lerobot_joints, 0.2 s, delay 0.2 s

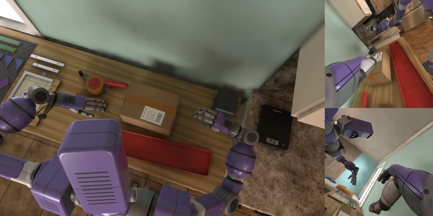R joints 44 43 -3 87 142 -82 -71, 448 -203 314, 7 89 -44, 4 44 90, 70, tips 15 4 124, 21 89 126, 4 89 125, -13 90 121. L joints 83 101 -65 120 130 -60 -60, 337 315 251, 4 -10 -99, -37 92 -10, 30, tips 56 -104 74, 27 -143 97, 5 -154 102, -18 -145 97. Torso joints 477. Base. Camera 135 -131 1219, 33 10 -94, 32 -95 1
{"right_j1.pos": 44.0, "right_j2.pos": 43.1, "right_j3.pos": -2.9, "right_j4.pos": 87.1, "right_j5.pos": 142.0, "right_j6.pos": -82.1, "right_j7.pos": -71.2, "right_grip.pos": 73, "right_thumb_x.pos": 14.8, "right_thumb_y.pos": 4.4, "right_thumb_z.pos": 124.2, "right_index_x.pos": 20.9, "right_index_y.pos": 88.9, "right_index_z.pos": 125.5, "right_middle_x.pos": 4.0, "right_middle_y.pos": 89.2, "right_middle_z.pos": 125.3, "right_ring_x.pos": -12.6, "right_ring_y.pos": 89.8, "right_ring_z.pos": 121.4, "left_j1.pos": 83.1, "left_j2.pos": 101.1, "left_j3.pos": -65.2, "left_j4.pos": 119.5, "left_j5.pos": 129.6, "left_j6.pos": -59.9, "left_j7.pos": -59.7, "left_grip.pos": 31, "left_thumb_x.pos": 55.8, "left_thumb_y.pos": -103.5, "left_thumb_z.pos": 74.0, "left_index_x.pos": 27.0, "left_index_y.pos": -143.0, "left_index_z.pos": 96.6, "left_middle_x.pos": 4.6, "left_middle_y.pos": -153.7, "left_middle_z.pos": 102.2, "left_ring_x.pos": -17.9, "left_ring_y.pos": -144.7, "left_ring_z.pos": 97.3, "t1.pos": 477.3, "forward.pos": 0.0, "left.pos": 0.0, "turn_left.pos": 0.0}

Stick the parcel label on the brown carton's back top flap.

{"done": true}
